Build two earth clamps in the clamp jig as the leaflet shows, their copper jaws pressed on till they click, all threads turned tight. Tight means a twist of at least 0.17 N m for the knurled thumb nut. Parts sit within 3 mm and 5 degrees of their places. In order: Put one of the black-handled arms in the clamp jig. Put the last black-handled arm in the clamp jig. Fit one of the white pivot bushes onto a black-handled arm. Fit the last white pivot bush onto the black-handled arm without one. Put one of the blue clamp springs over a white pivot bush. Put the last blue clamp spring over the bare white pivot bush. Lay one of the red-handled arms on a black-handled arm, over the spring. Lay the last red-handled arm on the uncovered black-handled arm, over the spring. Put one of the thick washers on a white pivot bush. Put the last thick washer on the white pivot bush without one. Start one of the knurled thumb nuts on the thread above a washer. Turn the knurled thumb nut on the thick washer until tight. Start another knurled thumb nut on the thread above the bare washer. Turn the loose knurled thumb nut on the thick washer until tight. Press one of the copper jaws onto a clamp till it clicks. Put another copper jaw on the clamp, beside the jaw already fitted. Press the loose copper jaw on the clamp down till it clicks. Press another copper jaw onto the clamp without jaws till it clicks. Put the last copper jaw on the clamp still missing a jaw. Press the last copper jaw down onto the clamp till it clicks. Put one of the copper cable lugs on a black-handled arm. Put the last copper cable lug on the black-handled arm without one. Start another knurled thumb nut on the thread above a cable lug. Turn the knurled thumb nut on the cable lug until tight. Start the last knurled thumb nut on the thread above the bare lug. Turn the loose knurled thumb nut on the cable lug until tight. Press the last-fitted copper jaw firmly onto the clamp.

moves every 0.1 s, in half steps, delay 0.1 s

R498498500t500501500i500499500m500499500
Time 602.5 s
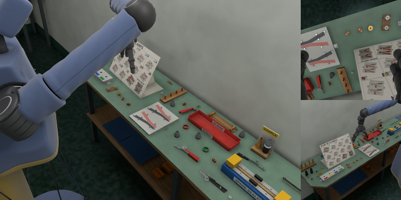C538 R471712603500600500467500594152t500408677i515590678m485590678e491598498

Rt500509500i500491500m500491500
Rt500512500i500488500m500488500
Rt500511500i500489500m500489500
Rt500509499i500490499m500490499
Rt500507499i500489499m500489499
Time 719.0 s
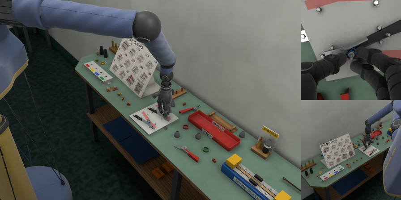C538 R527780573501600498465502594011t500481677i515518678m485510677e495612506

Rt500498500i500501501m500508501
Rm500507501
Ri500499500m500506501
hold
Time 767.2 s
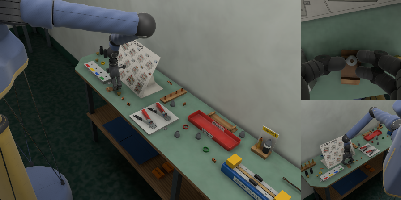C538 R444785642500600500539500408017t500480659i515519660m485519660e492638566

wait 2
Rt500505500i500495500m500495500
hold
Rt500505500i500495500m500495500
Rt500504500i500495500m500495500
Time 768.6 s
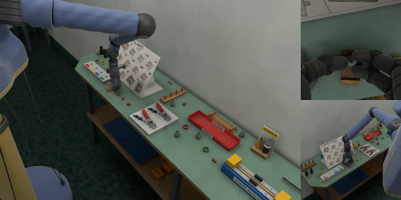C538 R444785642500600500539500408006t500483660i515511661m485512661e492638566

hold
hold
hold
R498488498
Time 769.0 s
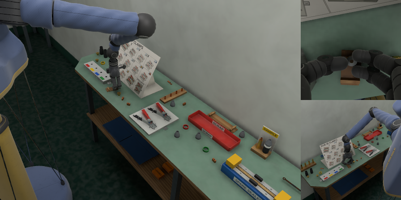C538 R444785642500600500539500408006t500484659i515511661m485512661e492638566

R498476498
R502456496500502500500
R508444490500504500500
R527452473500508500500
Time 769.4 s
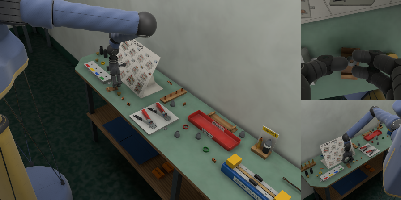C538 R445777641500600500537500407006t500484659i515511661m485512661e494634562

R549468454500514502500
R568480438500520502500
R582488427500522500500
R589490421500524500500
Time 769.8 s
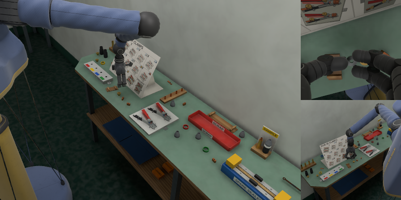C538 R460773629500600500525500403006t500484659i515511661m485512661e497628544

R593488419500526500500
R595486417500526500500
R593488417500526500500
R593488417500526500500
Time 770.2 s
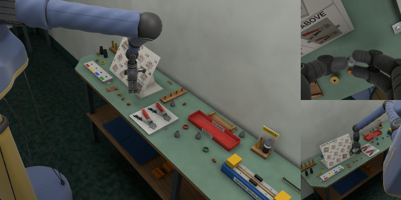C538 R481771611499600500505501400006t500484659i515511661m485512661e498620524

R595488415500526500500
R593488415500526500500
R593488417500526500500
R593488419500526498500
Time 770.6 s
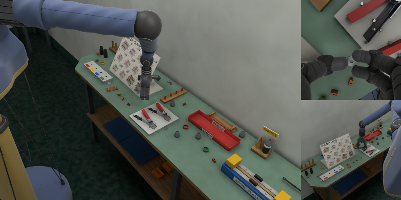C538 R503769592499600501484500401006t500484659i515511661m485512661e496612508

R589488421500526498500
R580490427500524500500
R566496440500518500500
R549516456500514498500
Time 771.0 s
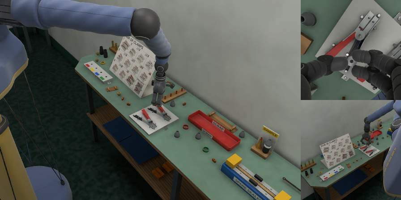C538 R520768578499600501469500405006t500484659i515511661m485512661e494607501

R529536473500510498500
R512534488
R500522496
R498508498
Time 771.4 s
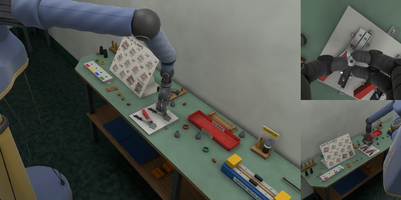C538 R526775573499600501463500407006t500484659i515511661m485512661e495608503

hold
hold
hold
R498498498
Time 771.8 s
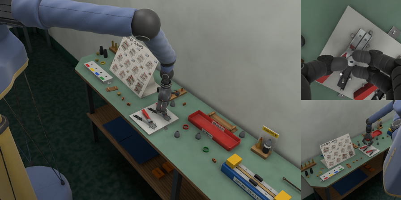C538 R526775573499600501463500407006t500484659i515511661m485512661e495609503

hold
R498498500
R498498500
hold
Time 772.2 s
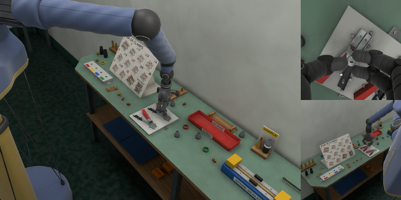C538 R526776573499600501463500407006t500484659i515511661m485512661e495609503

hold
R496500498
R496504498
R496502498
R496500498
